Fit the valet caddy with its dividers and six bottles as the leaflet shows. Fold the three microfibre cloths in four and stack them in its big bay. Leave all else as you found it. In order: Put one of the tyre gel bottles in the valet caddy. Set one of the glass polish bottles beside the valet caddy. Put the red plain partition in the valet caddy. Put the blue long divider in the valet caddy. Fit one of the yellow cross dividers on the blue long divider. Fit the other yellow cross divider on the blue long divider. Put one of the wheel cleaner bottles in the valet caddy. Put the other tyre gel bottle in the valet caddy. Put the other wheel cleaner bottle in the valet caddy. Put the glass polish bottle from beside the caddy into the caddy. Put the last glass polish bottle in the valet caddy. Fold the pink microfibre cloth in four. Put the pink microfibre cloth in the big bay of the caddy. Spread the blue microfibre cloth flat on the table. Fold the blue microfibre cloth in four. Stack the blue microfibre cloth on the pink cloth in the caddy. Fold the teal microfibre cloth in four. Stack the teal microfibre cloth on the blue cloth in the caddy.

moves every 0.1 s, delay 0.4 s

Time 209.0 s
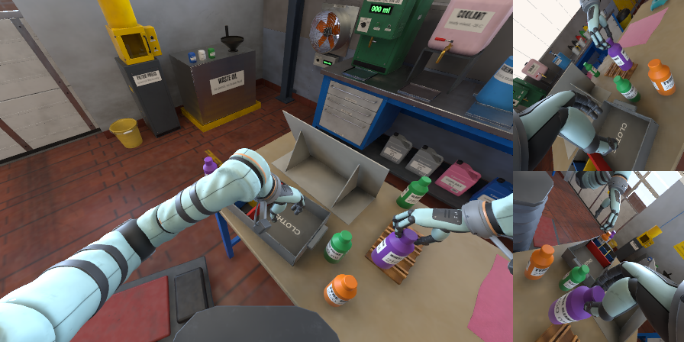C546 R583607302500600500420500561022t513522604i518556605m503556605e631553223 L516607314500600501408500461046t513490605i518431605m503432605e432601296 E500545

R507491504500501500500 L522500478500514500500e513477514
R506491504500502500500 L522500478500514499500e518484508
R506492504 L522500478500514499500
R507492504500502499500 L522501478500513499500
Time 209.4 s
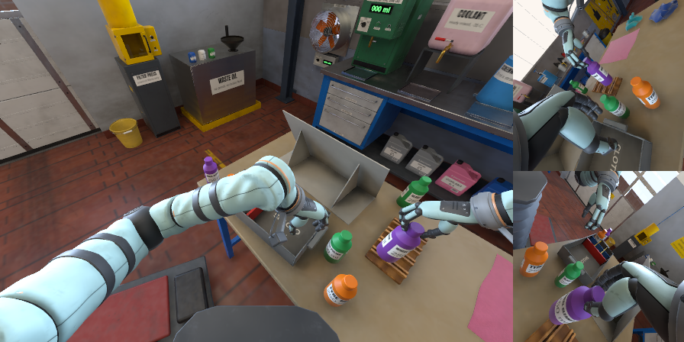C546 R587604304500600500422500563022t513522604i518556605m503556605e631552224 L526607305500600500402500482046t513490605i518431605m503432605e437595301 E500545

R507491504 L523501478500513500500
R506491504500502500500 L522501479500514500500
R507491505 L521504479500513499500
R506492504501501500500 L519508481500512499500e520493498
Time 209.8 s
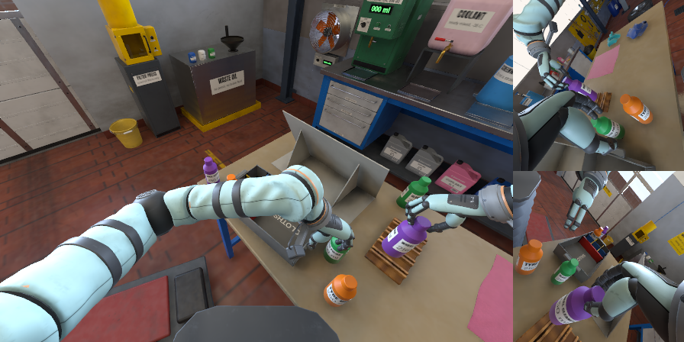C546 R590602307500600500423500564022t513522604i518556605m503556605e631551224 L537609295500600501400500503046t513490605i518431605m503432605e445588304 E500545

R505492504501502500500 L511514488500508500500e511490502
R505493503 L504518494e502496502
R503494502 L500516498e499502499
R502494502500501499500 L498512499500500499500
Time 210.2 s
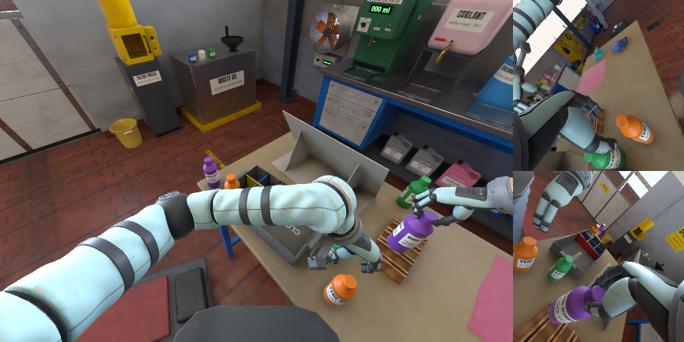C546 R594599309500600500425500566022t513522604i518556605m503556605e631550226 L547610286500600500403500524046t513490605i518431605m503432605e456587302 E500545

L498506499
R499498498500500500500
R499498498
hold
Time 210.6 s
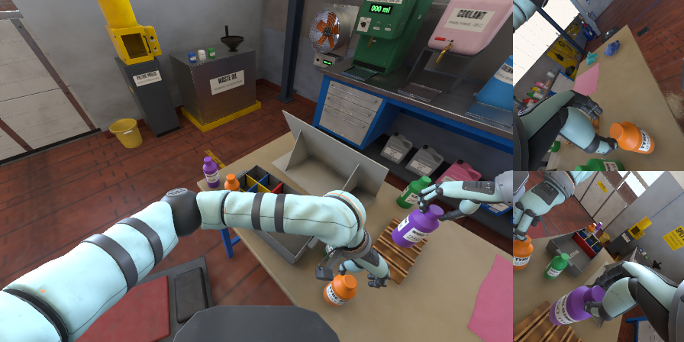C546 R596597311500600500426499568022t513522604i518556605m503556605e631550226 L551618283499600500405499531046t513490605i518431605m503432605e458585303 E500545

hold
hold
L499501499
L499504499
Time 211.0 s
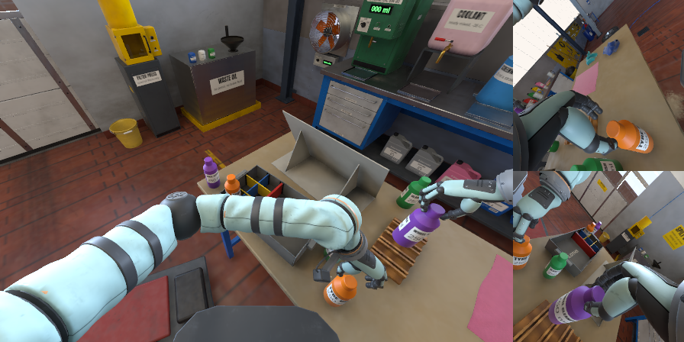C546 R597596311500600500427500568022t513522604i518556605m503556605e631549226 L551620283500600500405500531046t513490605i518431605m503432605e457587302 E500545

L499507498e501501500
L499509498e500499501
L499509499e500498501
L498509500499500500500e500498501
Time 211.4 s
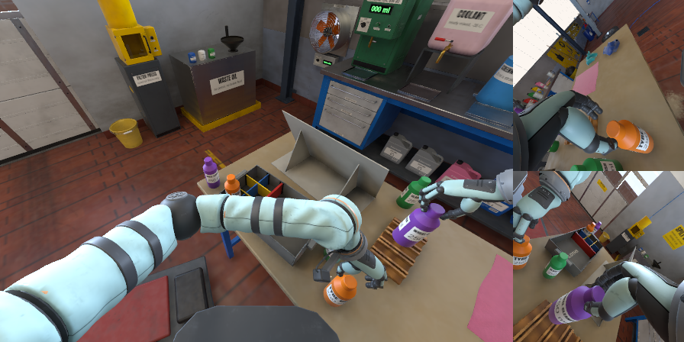C546 R597596311500600500427500568022t513522604i518556605m503556605e631549226 L551621283500600500405500531046t513490605i518431605m503432605e457587302 E500545

L498509500
L499509499
L499507498
Rt503523492 L499504499
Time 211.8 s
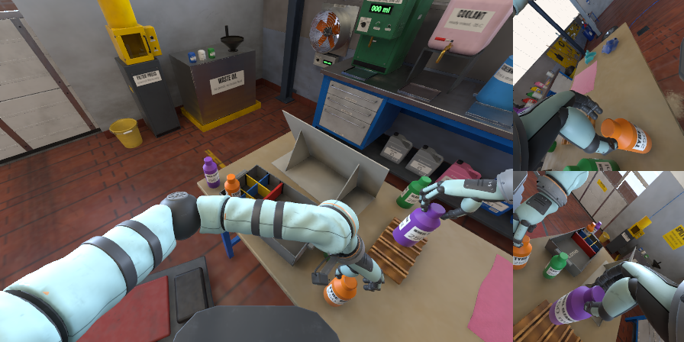C546 R597596311500600500427500568022t513522604i518556605m503556605e631549226 L551624283500600501405500531046t513490605i518431605m503432605e457587302 E500545

hold
hold
hold
Lt500495500i500506501m500505501
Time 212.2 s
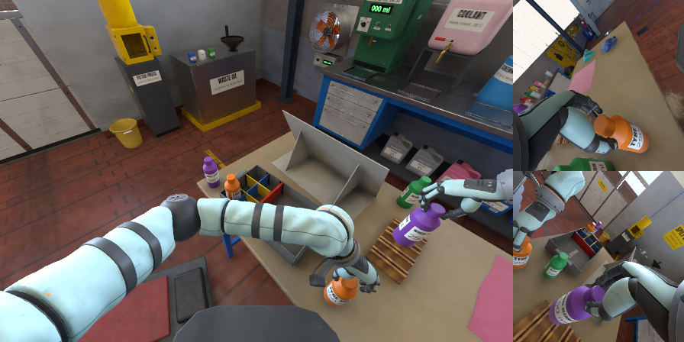C546 R597596311500600500427500568022t513522604i518556605m503556605e631549226 L551629283500600499405500531046t513490605i518431605m503432605e457588301 E500545

Lt500489500i500511501m500511501
Lt500488500i500512500m500512500
Lt500496499i500503499m500502499
Lt501484496i499511497m500506498
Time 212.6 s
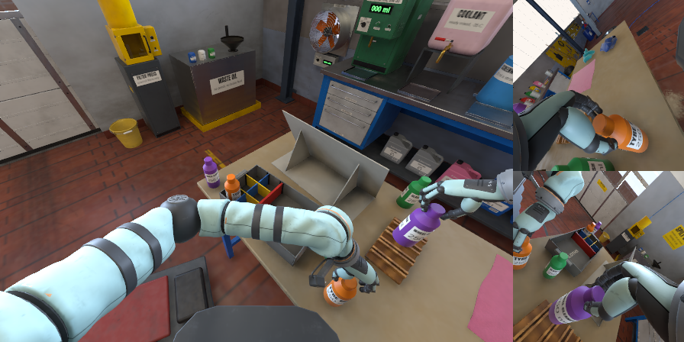C546 R597596311500600500427500568022t513522604i518556605m503556605e631549226 L551629283500600500405500531046t513490605i518431605m503432605e457588301 E500545

Lt503472490i499518494m500509497
Lt502477493i499516496m500508498
Lt502477492i499516495
Lt503476491i499517494m501507497
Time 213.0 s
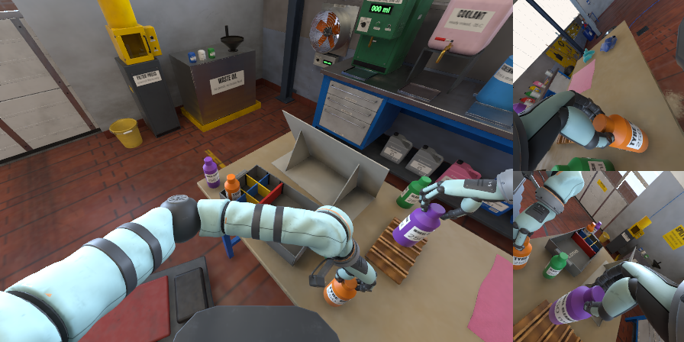C546 R597596311500600500427500568022t513522604i518556605m503556605e631549226 L551629283500600500405500531027t513481604i518441605m503441605e457588301 E500545

Lt503477492i499516495
Lt502479493i499515495m501506498
Lt502481494i499514496m500505498
Lt502483495i499512497m500504499
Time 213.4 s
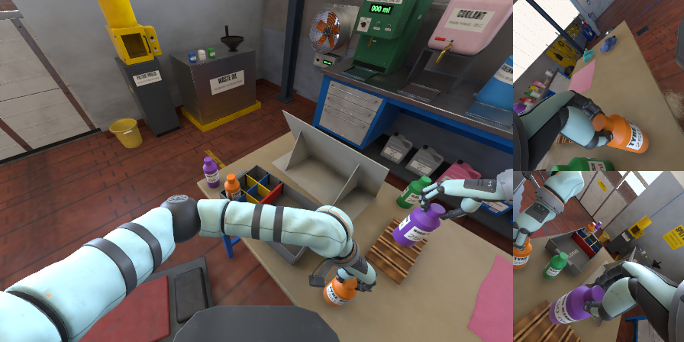C546 R597596311500600500427500568022t513522604i518556605m503556605e631549226 L551629283500600500405500531022t512478604i518443605m503444605e457588301 E500545

Lt502485496i500511497
Lt501486496i500511497m501503499
Lt501487496i500510497
Lt501488497
Lt501487496i499510497
Lt502483495i499512496m500505498
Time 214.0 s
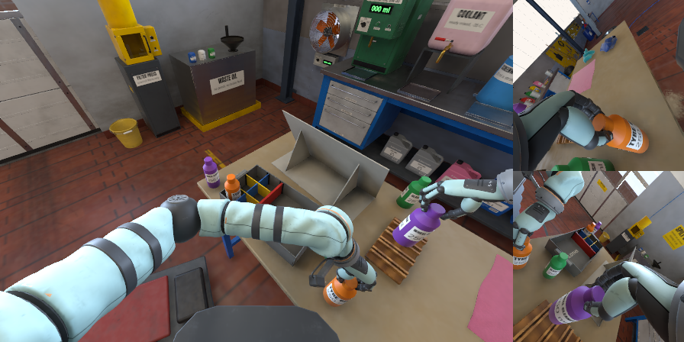C546 R597596311500600500427500568022t513522604i518556605m503556605e631549226 L551629283500600500405500531023t513478604i518442605m503443605e457588301 E500545

Lt502480494i499513496
Lt503478493i499514496m500506498
Lt504472489i498518494m500508497
Lt504471488i498520493m500509497
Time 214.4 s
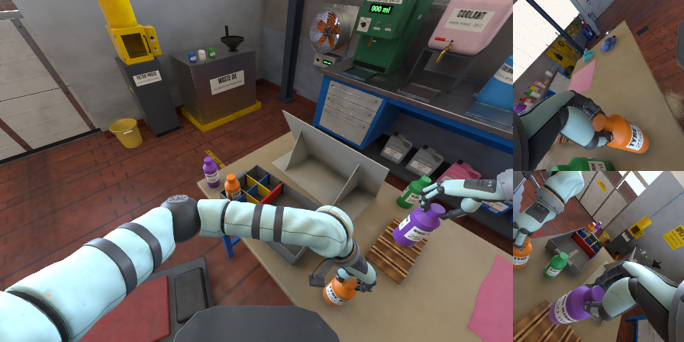C546 R597596311500600500427500568022t513522604i518556605m503556605e631549226 L551629283500600500405500531023t512479604i519443605m504444604e457588301 E500545

Lt504469487i498522492m500511496
hold
hold
Lt504470488i501522492m502509497
Lt503471488i501521492
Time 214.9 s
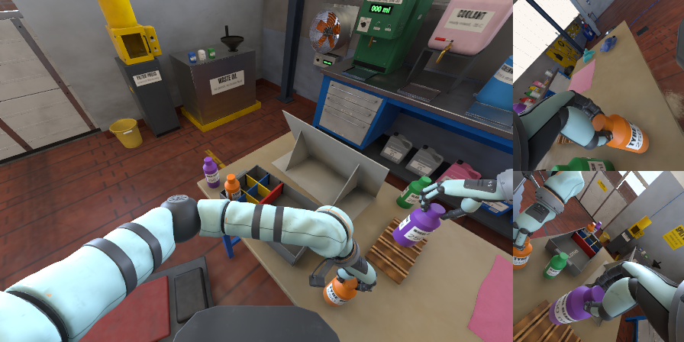C546 R597596311500600500427500568022t513522604i518556605m503556605e631549226 L551629283500600500405500531022t513477604i517443605m503444605e457588302 E500545

Lt502472489i501520493
Lt502474490i499519494m501508497
L499495499t502475491i499518494
L499488498t502476491i499517494
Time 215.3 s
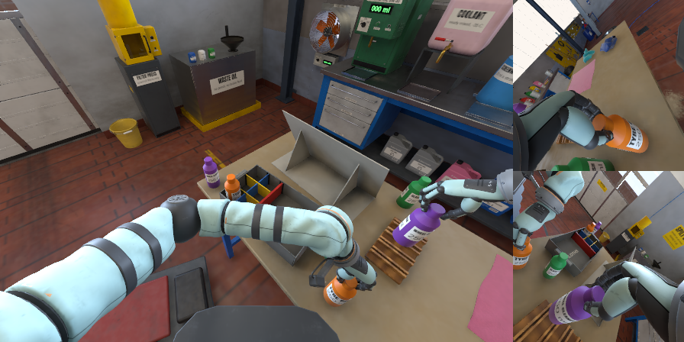C546 R597596311500600500427500568022t513522604i518556605m503556605e631549226 L551629283500600500405500531022t513478604i517443605m503445605e457588302 E500545

L498480498t502475491m500508497
L497474499t503474490i499519493
L495470501500499500500
L491470503500497500500t503475491i498518494
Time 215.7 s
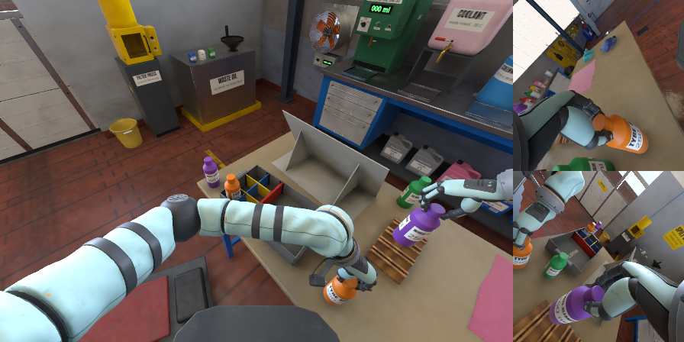C546 R597596311500600500427500568022t513522604i518556605m503556605e631549226 L551627283500600500405500531022t513478604i518443605m504444605e457587302 E500545

L487472505500495500500
L483474507500493500500
L481476509500492500500
L480478511500491500500
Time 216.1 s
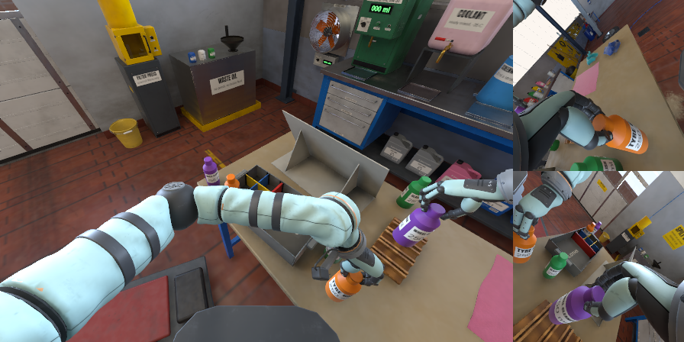C546 R597596311500600500427500568022t513522604i518556605m503556605e631549226 L549616284500600500404500529022t512478604i518443605m503444605e455580306 E500545

L479482513500490500500e482491506
L479486516500490500500
L478490518500489501500t503476491i500517494
L478493520501488501500
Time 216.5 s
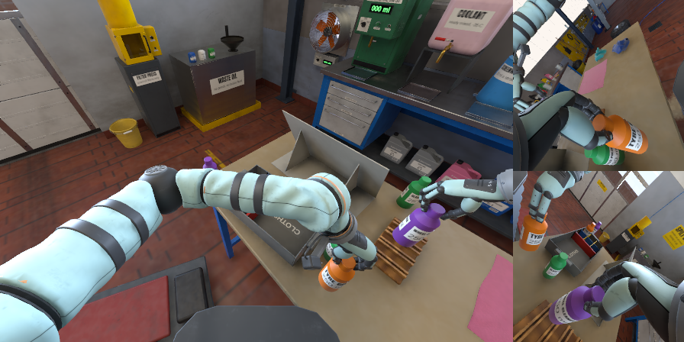C546 R597596311500600500427500568022t513522604i518556605m503556605e631549226 L541606289500600500401500517022t512478604i517443605m503444605e448574310 E500545

L479496521501488500500
L479497521500488500500
L479497521500487500500
L479497521500487500500
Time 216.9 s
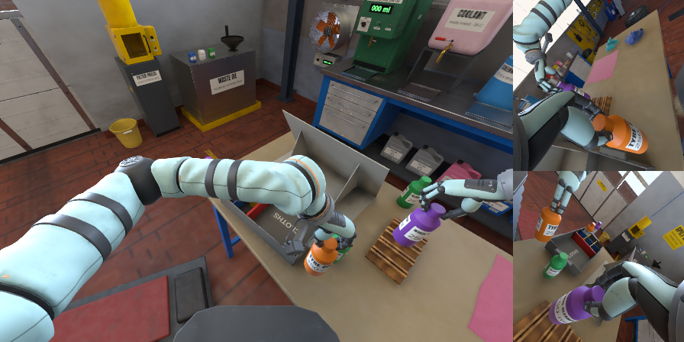C546 R597596311500600500427500568022t513522604i518556605m503556605e631549226 L533602296500600500400500502022t512478604i518443605m503444605e440571312 E500545

L479497521500488500500
L479497521500488500500e482501497
L479497521500488500500
L479498521501488500500
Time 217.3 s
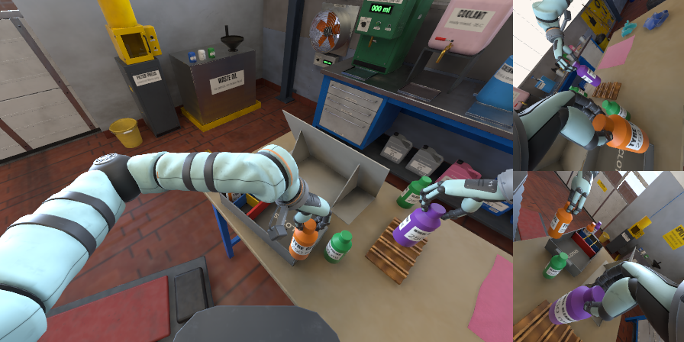C546 R597596311500600500427500568022t513522604i518556605m503556605e631549226 L524601306500600500402500482022t512478604i519443605m503444605e430570312 E500545

L479497521501488500500
L479497521500487500500
L479498521500487500500
L479498521500488501500
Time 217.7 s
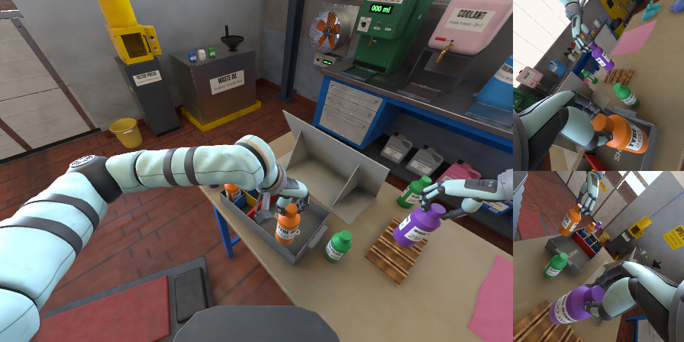C546 R597596311500600500427500568022t513522604i518556605m503556605e631549226 L515601316500600500407500464022t512478604i519443605m503444605e421570310 E500545

L479499521500489501500
L480501521501490500500
L480502522501490500500
L480503522500491500500
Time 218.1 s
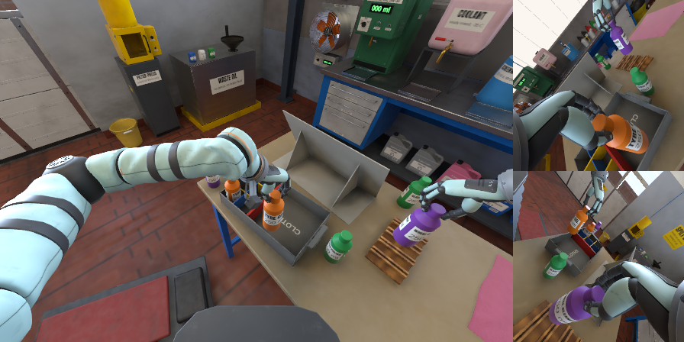C546 R597596311500600500427500568022t513522604i518556605m503556605e631549226 L507601326500600500415500447022t512478604i519443605m503444605e414568309 E500545

L480504521500491500500t504475491i498518494
L481504521501491500500
L482503520501492500500
L484503517500493500500
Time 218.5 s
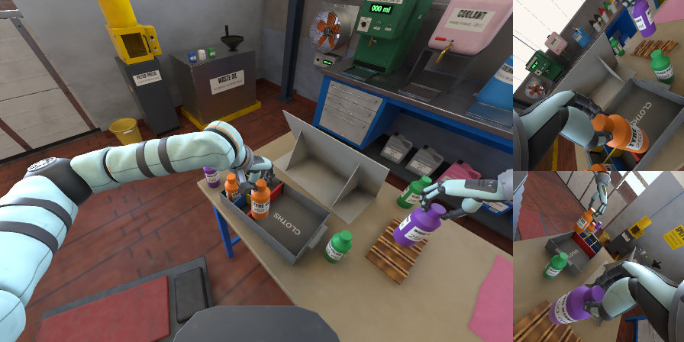C546 R597596311500600500427500568022t513522604i518556605m503556605e631549226 L497603338500600500426500433022t512478604i519443605m503444605e407568306 E500545

L486502514500494500500
L489501511501496500500
L493500506501497500500
L497499501
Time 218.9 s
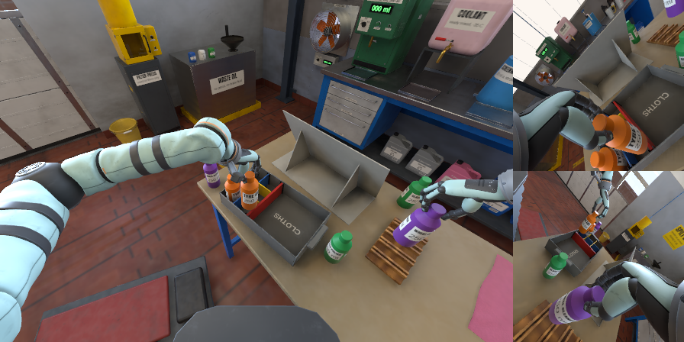C546 R597596311500600500427500568022t513522604i518556605m503556605e631549226 L490605346500600500434500425022t513478604i518443605m503444605e405569305 E500545

L498498499
hold
Lt503476492i499518494
hold
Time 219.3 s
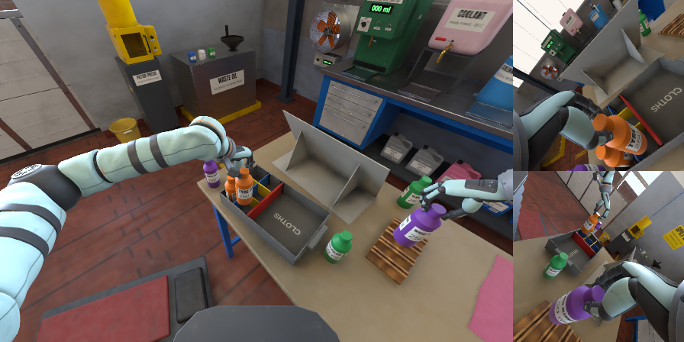C546 R597596311500600500427500568022t513522604i518556605m503556605e631549226 L486607350500600500438500421022t513478604i518443605m503444605e403569304 E500545

hold
hold
Lt503477492i499517494m501507497
Li499516494
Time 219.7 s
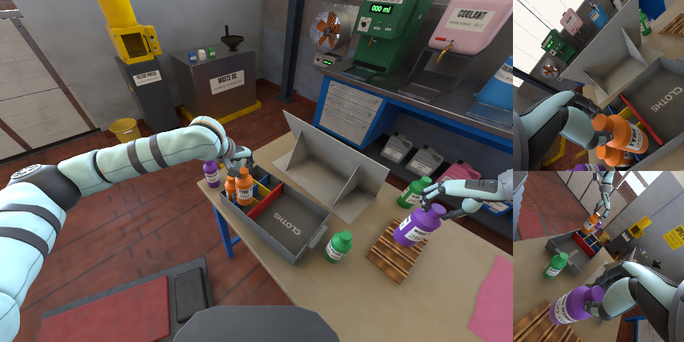C546 R597596311500600500427500568022t513522604i518556605m503556605e631549226 L486607350500600500438500421022t513478604i518443605m503444605e403569304 E500545

hold
hold
Lt503475491i498517494
L499498499
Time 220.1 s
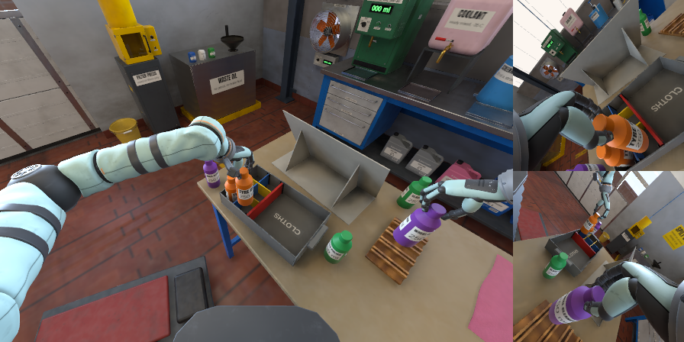C546 R597596311500600500427500568022t513522604i518556605m503556605e631549226 L486607350500600500438500421022t513478604i519443605m503444605e403569304 E500545

L500500499
L500502499t503474490i499518494m500508497
L499503499
L499503499
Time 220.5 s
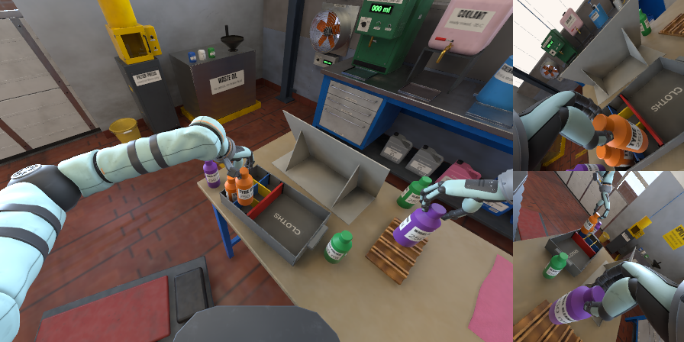C546 R597596311500600500427500568022t513522604i518556605m503556605e631549226 L486607350500600500438500421022t513478604i518443605m503444605e403569304 E500545

L499503499
L499503499
L499503499
L499503498
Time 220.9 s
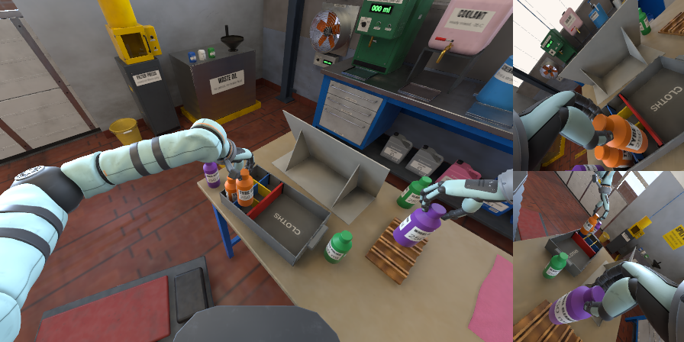C546 R597596311500600500427500568022t513522604i518556605m503556605e631549226 L487609351500600500438500421022t513478604i518443605m503444605e403570304 E500545

L499503498t503475491
L499503499
L499503499
L499503498
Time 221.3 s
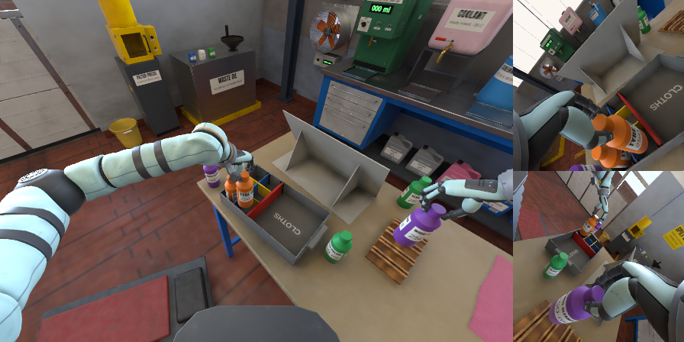C546 R597596311500600500427500568022t513522604i518556605m503556605e631549226 L487611351500600500439500421022t513478604i518443605m503444605e404572303 E500545

L499503498
L499503499t502476491m501507497
L499503499
L499504499
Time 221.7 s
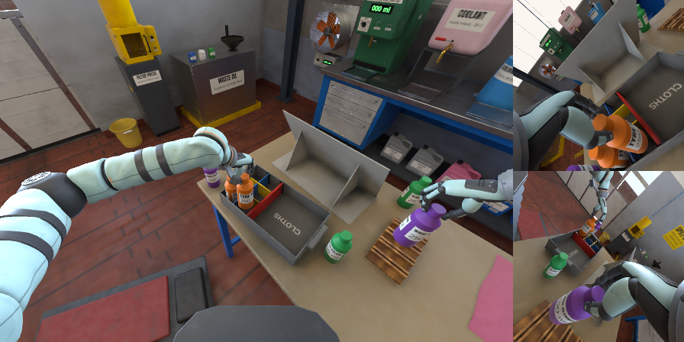C546 R597596311500600500427500568022t513522604i518556605m503556605e631549226 L487613351500600500438500421022t513478604i518443605m503444605e404573303 E500545

L498504499
L498503499
L499503498
L499503498
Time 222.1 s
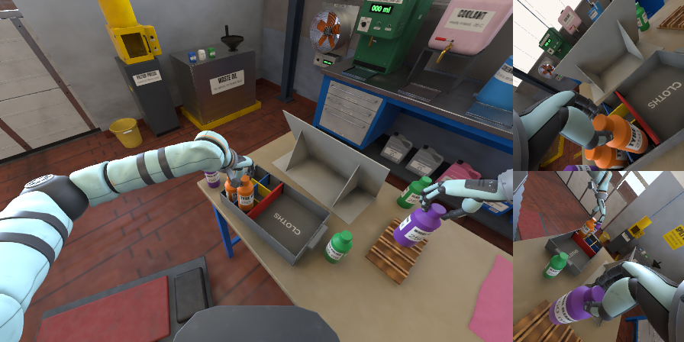C546 R597596311500600500427500568022t513522604i518556605m503556605e631549226 L487616351500600500438500421022t513478604i518443605m503444605e404575303 E500545

L499503499
L499503499
L499503499
L499503498
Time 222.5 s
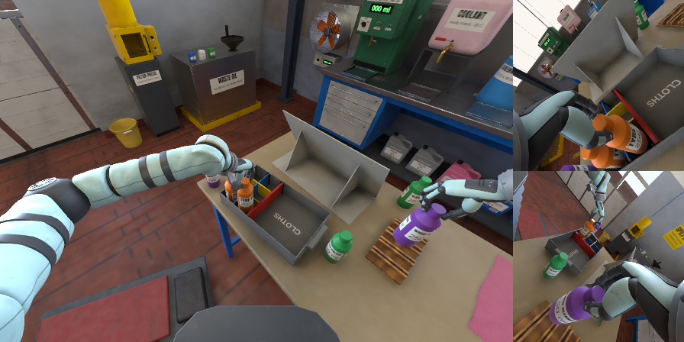C546 R597596311500600500427500568022t513522604i518556605m503556605e631549226 L487619351500600500438500421022t513478604i518443605m503444605e404577302 E500545

L498503498
L498503499
L499503499
L500503499
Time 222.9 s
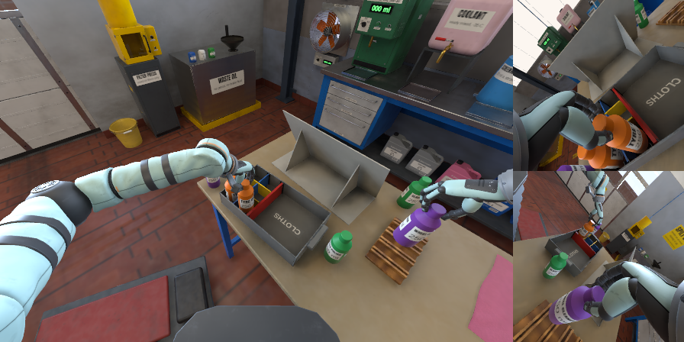C546 R597596311500600500427500568022t513522604i518556605m503556605e631549226 L487621351500600500438500421022t513478604i518443605m503444605e404578302 E500545

L499503499
L499503499
L499503498
L498503498
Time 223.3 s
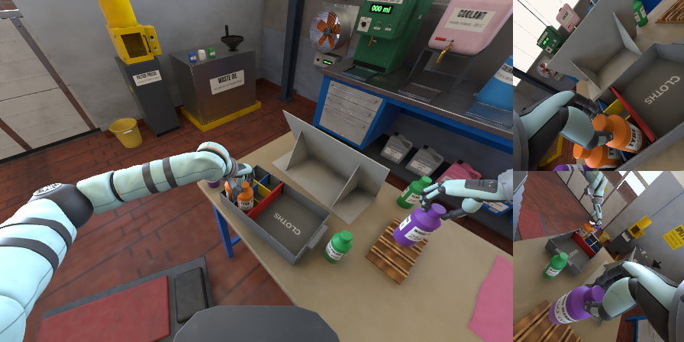C546 R597596311500600500427500568022t513522604i518556605m503556605e631549226 L487624351500600500438500421022t513478604i518443605m503444605e405579301 E500545

L498503499
L499503499
L499503499
L499502499
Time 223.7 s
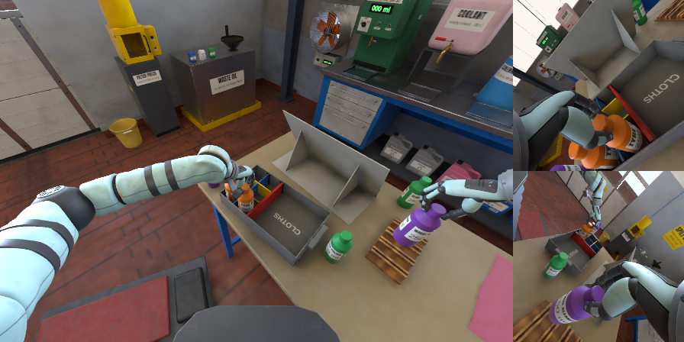C546 R597596311500600500427500568022t513522604i518556605m503556605e631549226 L487626351500600500438500421022t513478604i518443605m503444605e405581300 E500545

L499497499t503474490m501508497
hold
L499498499
hold
